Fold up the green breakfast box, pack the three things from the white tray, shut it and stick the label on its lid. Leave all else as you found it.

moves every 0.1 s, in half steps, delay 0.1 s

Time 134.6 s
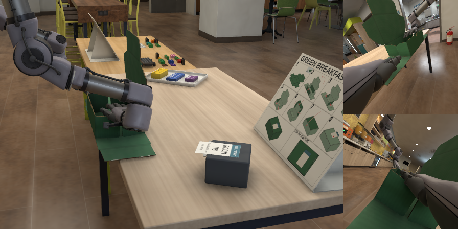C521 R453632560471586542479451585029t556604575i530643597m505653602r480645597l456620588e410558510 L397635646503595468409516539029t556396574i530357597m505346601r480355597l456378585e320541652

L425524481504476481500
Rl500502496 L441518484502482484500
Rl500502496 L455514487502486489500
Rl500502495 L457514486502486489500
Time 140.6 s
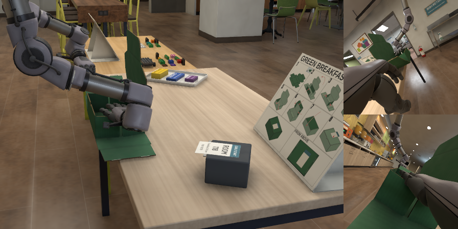C521 R453633560471586542480451585030t557603575i530643597m505653602r480645597l456622585e410558510 L407626670511591461451539578049t515484625i524420626m505419625r489460566l473463560e345540670

Rt499501500l501500501 L523490499498512494500t500501500m500501500
Rl501499501 L525490498498512494500t500491499i500504499m500503499r500500498l500500499
Rl501500500 L524490496499510496500t500500499i500502500m500502500r500500499l500499500
Rt501500500 L524490496501510494500t500498500i500502500l500499500
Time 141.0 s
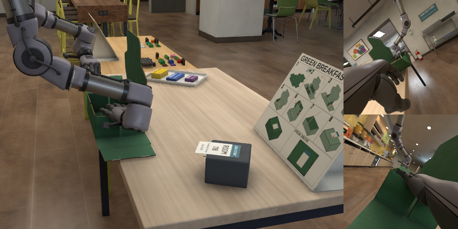C521 R453633560472586542479451585030t557604574i530643597m505653602r480645597l456622586e410558510 L413623670512590459460543581041t515480624i523425625m505424625r489460565l473463559e351542669

Rt499500500 L524490496500512493500t500502500i500499500r500500501l500500501
L524490496498512494500
L525490498499512496500
Rt497501501 L525490498499512496500
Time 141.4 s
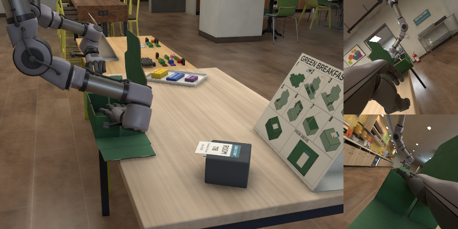C521 R453633560472586542479451585030t558603574i530643597m505653602r480645597l456622585e410558510 L419621669513590457470545584042t515482624i523424625m505425625r489460566l473462560e357544669

L524490474499510496500
Rt499500501 L524490436
L522486413
Rt499499500 L523474412
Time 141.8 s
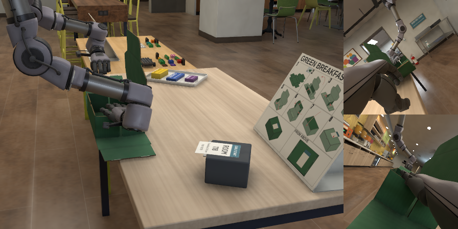C521 R453633560472586542480451585029t555604574i530643597m505653602r480645597l456622585e410558510 L425619659512589457476545586042t515482624i523424625m505425625r489460566l473462560e359546665

L522464421503500501500
L520458426506500501500
Rt502499500 L518458430
Rt503499501 L518466433m500499500
